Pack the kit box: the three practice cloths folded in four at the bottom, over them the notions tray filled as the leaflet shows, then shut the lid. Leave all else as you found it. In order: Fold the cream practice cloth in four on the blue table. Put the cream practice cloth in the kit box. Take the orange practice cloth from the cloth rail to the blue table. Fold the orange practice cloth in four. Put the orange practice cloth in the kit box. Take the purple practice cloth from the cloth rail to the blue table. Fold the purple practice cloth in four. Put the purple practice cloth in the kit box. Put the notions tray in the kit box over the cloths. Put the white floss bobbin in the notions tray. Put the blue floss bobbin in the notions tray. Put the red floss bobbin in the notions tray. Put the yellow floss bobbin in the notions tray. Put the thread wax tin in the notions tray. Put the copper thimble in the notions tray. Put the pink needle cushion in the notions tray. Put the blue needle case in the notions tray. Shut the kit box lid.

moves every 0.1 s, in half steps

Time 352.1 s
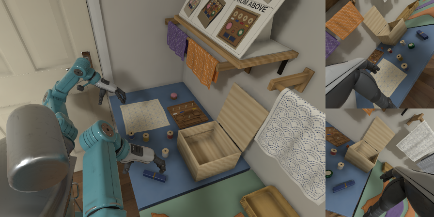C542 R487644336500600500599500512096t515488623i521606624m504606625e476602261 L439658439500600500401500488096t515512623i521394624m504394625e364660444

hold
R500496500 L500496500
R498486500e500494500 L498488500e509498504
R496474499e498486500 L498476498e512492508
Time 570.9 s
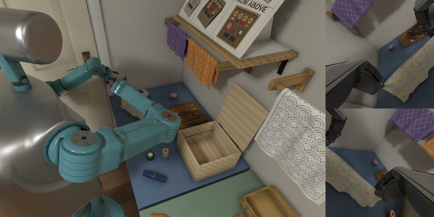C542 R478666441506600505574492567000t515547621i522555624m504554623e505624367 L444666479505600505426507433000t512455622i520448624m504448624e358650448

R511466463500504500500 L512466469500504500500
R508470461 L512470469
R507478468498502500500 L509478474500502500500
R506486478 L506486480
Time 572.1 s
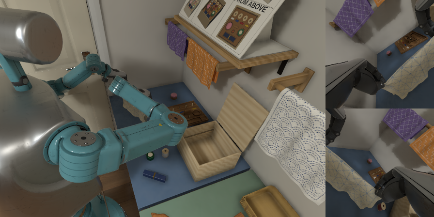C542 R480659432506600505576492565000t515547621i522555624m504554623e510622362 L447659471506600504424507435000t512455622i520448624m504448624e363649448

hold
hold
hold
hold
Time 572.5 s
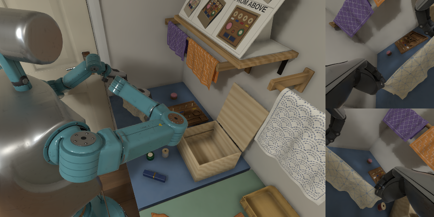C542 R480659432506600505576492565000t515547621i522555624m504554623e510622362 L447659471506600504424507435000t512455622i520448624m504448624e363649448

hold
hold
hold
hold
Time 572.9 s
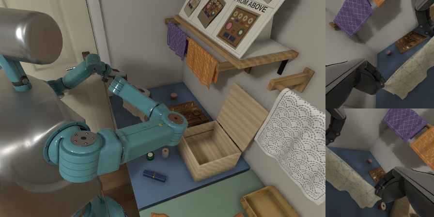C542 R480659432506600505576492565000t515547621i522555624m504554623e510622362 L447659471506600504424507435000t512455622i520448624m504448624e363649448

hold
hold
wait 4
R502510500498500502500 L500510502498500502500
R502520502497500505500 L500520502497500505500
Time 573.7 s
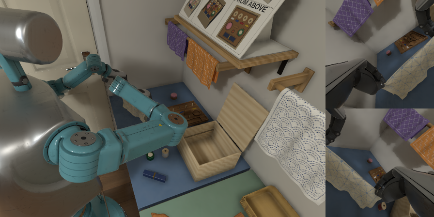C542 R480660432505600504576493565000t515547621i522555624m504554623e510622362 L447660471505600504424506435000t512455622i520448624m504448624e363649448

R505530503495500505500 L503532503497500507500
R507536505493500508500e499508494 L504540507495500507500
R509540506493500508500e501508494 L506542509493500508500
R512538510493500508500 L511540512493500508500
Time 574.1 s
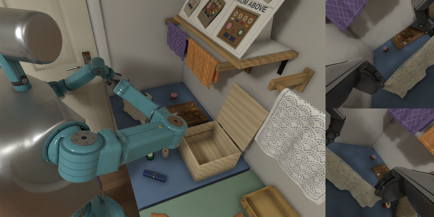C542 R481668433500600500576500565000t515547621i522555624m504554623e510624361 L448668472500600500424500435000t512455622i520448624m504448624e364650447

R517536513493500508500 L515536515495500507500
R522532518495500507500 L518532519497500507500
R525530519495500505500 L521530522497500505500
R527528521495500505500 L523528524495500505500
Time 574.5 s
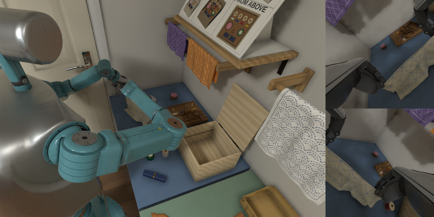C542 R485674436496600496576506565000t515547621i522555624m504554623e509626361 L452674476496600496424494435000t512455622i520448624m504448624e368650447

R527528521495500505500 L523528524495500505500
R527528521497500505500 L523528524497500505500
R525528521497500505500 L523528524497500505500
R525528521497500505500 L523530524497500505500
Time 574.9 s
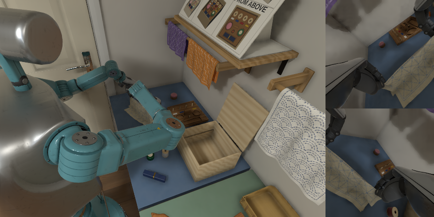C542 R490680441492599492576511565000t515547621i522555624m504554624e508627362 L457679480492599493424489436000t512455622i520448624m504448624e375648447

R525528521497502505500 L523530524497500505500
R525528519497502505500 L523530522497500505500
R525528519497500505500 L523528522497500505500
R527526521497500505500 L521528524497500505500
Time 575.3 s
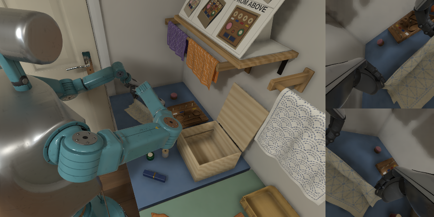C542 R495685445488599490575516564000t515547621i522555624m504554624e506628364 L462685484488599490425485436000t512455622i520448624m504448624e382646447

R527526523497498505500 L524526526497500505500
R527526523497498505500 L523526524499500504500
R527526521498496502500 L523526524499500504500
R527524521498494502500 L524526526
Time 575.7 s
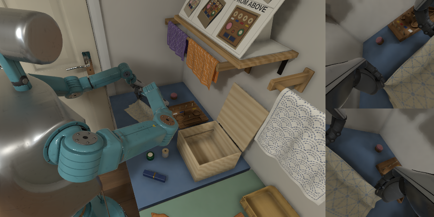C542 R500690449486598487573519565000t515547621i522555624m504555624e502629367 L467690488485598488425481437000t512455622i520448624m504448624e390642447

R527524523498494502500 L526524525498500502500
R527522523498494502500 L525524523
R522518518500494500500 L519520521500500502500
R517512513500496500500 L512514516
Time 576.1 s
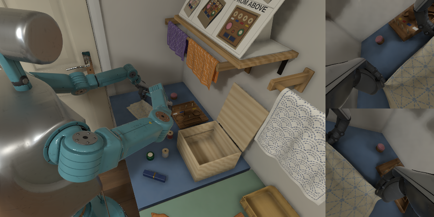C542 R505694453485598485570521568000t515548621i522555624m504555624e498628371 L472694492484598486425479437000t512455622i520448624m504448624e400636446

hold
L501504504
hold
R502502500 L498502502
hold
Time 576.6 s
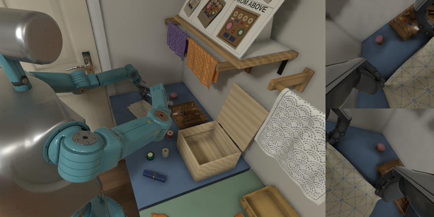C542 R506695454484598485570522568000t515548621i522555624m504555624e497628372 L473695493484598487425479437000t512455622i520448624m504448624e402634446

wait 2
Rt505524486i498481491 Lt507473486i499520490m501509495
Rt503511495i498489496m500496499 Lt505486494i500510495m501503498
Rt501495502i500498500m500501501 Lt503503501i500499500m500497501
Rt502489503i502502501m500503502 Lt502509503i500495501m500495501
